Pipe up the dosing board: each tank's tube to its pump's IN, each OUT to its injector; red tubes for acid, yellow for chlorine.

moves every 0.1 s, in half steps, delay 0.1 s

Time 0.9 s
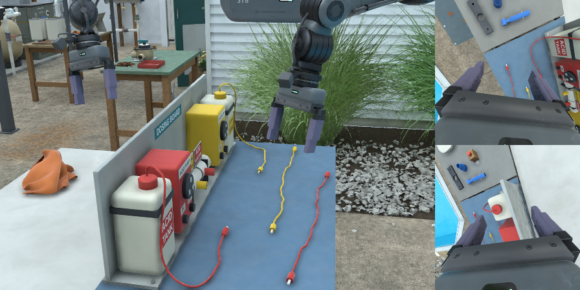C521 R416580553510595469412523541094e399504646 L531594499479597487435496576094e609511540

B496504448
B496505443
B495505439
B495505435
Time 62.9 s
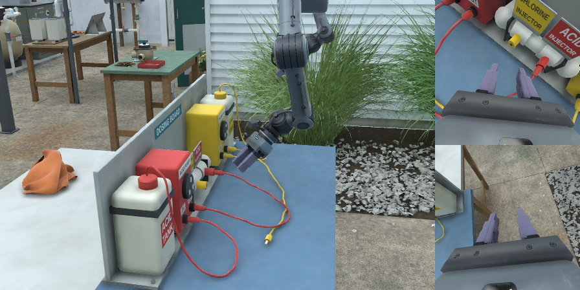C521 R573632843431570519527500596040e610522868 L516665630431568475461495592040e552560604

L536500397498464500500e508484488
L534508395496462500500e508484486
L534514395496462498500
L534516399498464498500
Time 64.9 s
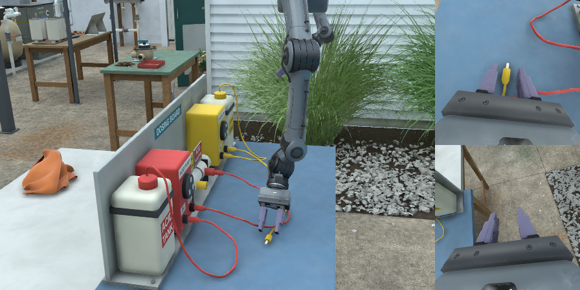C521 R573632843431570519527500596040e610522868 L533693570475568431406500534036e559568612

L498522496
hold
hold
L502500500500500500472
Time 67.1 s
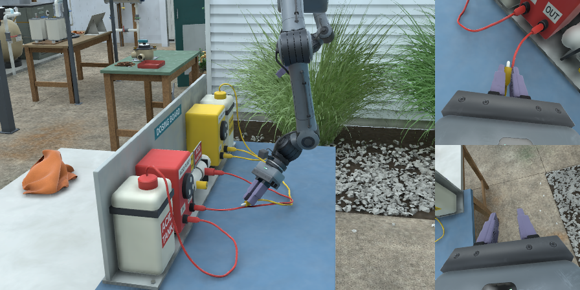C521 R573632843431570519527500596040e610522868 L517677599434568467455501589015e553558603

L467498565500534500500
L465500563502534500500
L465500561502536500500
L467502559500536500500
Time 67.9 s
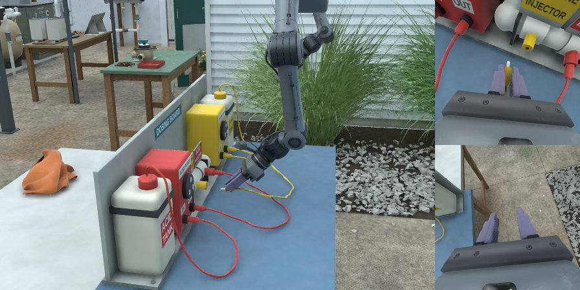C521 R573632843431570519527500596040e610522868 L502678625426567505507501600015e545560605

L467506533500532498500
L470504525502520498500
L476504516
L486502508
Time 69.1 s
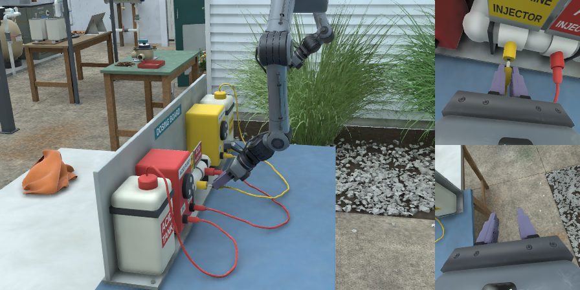C521 R573632843431570519527500596040e610522868 L492679631429568517523500597015e539559606

L484500504
L484498504
hold
L488498502500500502500
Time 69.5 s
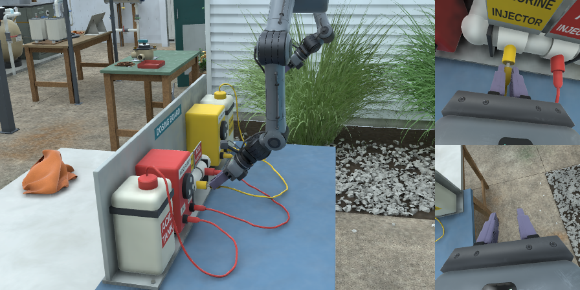C521 R573632843431570519527500596040e610522868 L491679631429569517523500597015e538559606

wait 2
L472498505500500506500
L456496509502500510500
L444494513504500512500
L438490515504498514500
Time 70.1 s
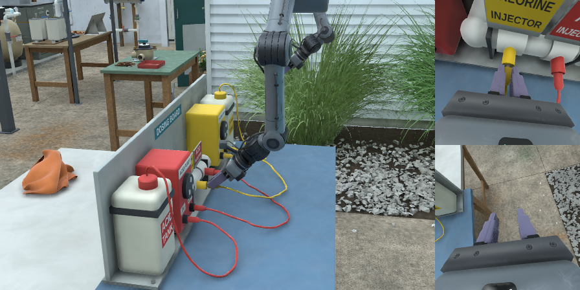C521 R574632842432570519527500596040e610522868 L489680632428567517524500597015e538560607

L436486515
L442482513
L466488507502500504500
L490496502500500500500
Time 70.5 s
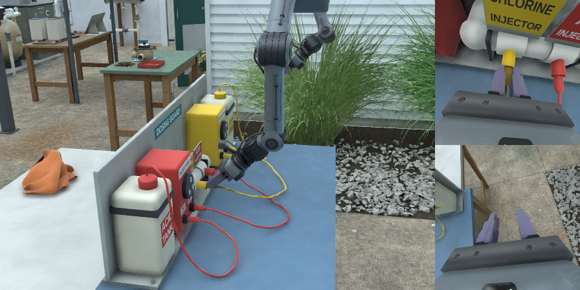C521 R574632842432570519527500596040e610522868 L488680632429568517523500597015e537559606

L498500500500500502500
L502500500
L502500500
hold
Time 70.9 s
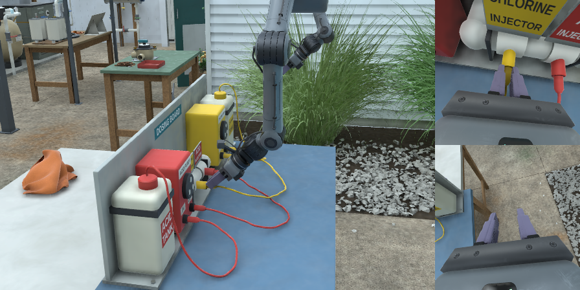C521 R573632843431570519527500596040e610522868 L488680632428568517523501597015e538559606

hold
hold
L504500500502500500525
hold
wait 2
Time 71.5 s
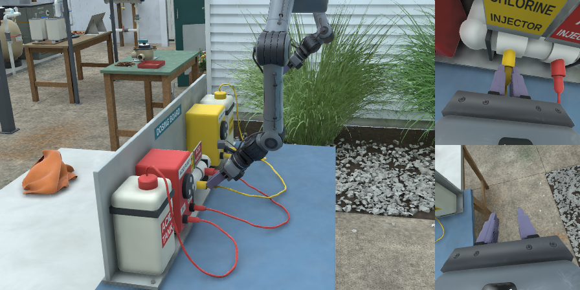C521 R573632843431570519527500596040e610522868 L488680632428568517523500597015e538559606

hold
hold
L504494498
L528472493
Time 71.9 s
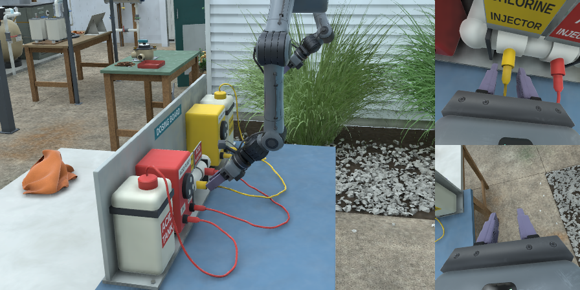C521 R573632843431570519527500596040e610522868 L489679632428568517523500597040e538559606

L552448485498500500540
L564438483500500500540
L562434485500500500540
L560434487500500500540
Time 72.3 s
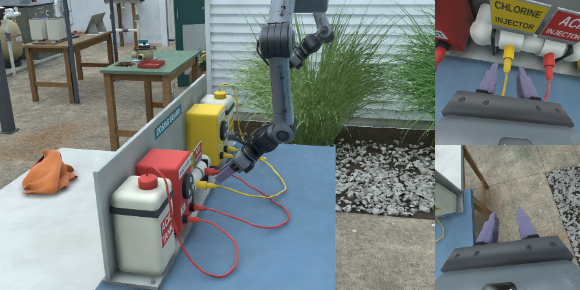C521 R573632843431570519527500596040e610522868 L500668629429568517523500597040e541548597

L560434485502500500540
L560432487502500502538
L556436487
L534460493
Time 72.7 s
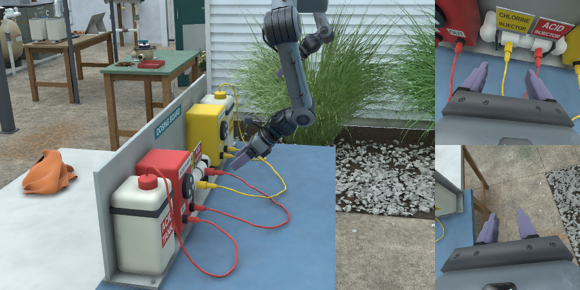C521 R573632843431570519527500596040e610522868 L514653626429568517523500597080e543538592

hold
hold
L500502500500500500500
L500500500
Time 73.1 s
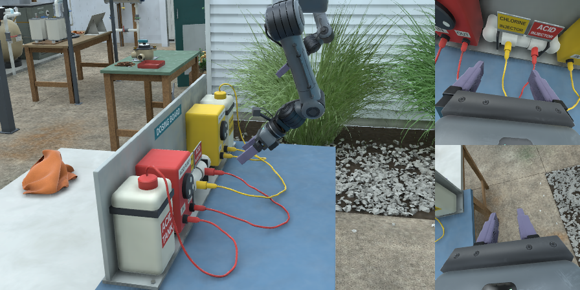C521 R573632843431570519527500596040e610522868 L516650625428568517523500597094e544537591

hold
hold
hold
hold
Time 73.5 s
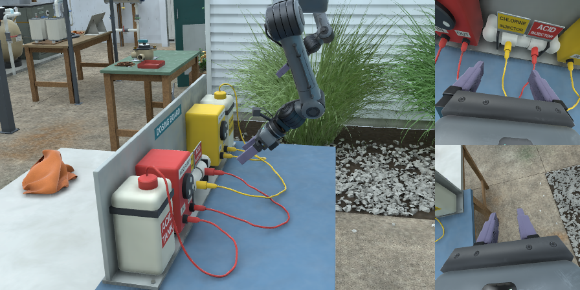C521 R573632843431570519527500596040e610522868 L516650625428568517523500597094e544537591

hold
hold
hold
hold
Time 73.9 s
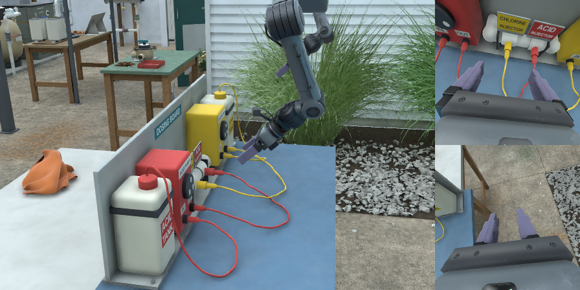C521 R573632843431570519527500596040e610522868 L516650625428568517523500597094e544537591

done
